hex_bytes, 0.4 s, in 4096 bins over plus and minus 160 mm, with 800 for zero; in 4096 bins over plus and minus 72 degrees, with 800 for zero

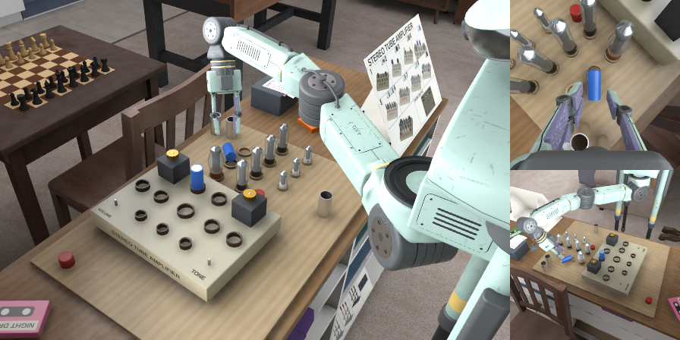R -49 690 1045, 8 90 -43, -98 0 -20, 38. Base. Camera 785, 2 62 78, 100 -4 0

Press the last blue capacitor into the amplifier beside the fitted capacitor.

7507E798D800800800AEA800800800
